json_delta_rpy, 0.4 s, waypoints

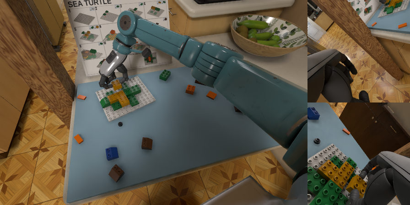R 624 -62 62, 0 -2 -100, -13 99 -2, 16, tips 17 25 107, 17 67 108, 7 45 63. L 428 383 135, 0 0 -100, -91 42 0, 26, tips 16 -18 106, 16 -75 107, 6 -44 74. Base. Head -24 52. Camera 198 -30 471, 56 -25 -79, -41 -91 0

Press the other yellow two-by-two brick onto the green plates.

{"right": {"position": {"x": 1.4, "y": 1.1, "z": -17.9}, "rotation": {"roll": 0.1, "pitch": -0.3, "yaw": 0.0}, "grip": 0.02, "thumb": {"thumb_x": -0.1, "thumb_y": 8.3, "thumb_z": -3.5}, "index": {"index_x": 1.3, "index_y": -9.4, "index_z": -3.7}, "middle": {"middle_x": 0.0, "middle_y": 0.1, "middle_z": 0.0}}, "left": {"position": {"x": -0.1, "y": -0.4, "z": 0.2}, "thumb": {"thumb_x": -0.8, "thumb_y": -0.1, "thumb_z": 0.4}, "index": {"index_x": -0.2, "index_y": 0.0, "index_z": -0.1}, "middle": {"middle_x": 0.0, "middle_y": -0.7, "middle_z": -1.4}}, "base": {"forward": -0.6, "left": -0.2, "turn_left": 0.0}}
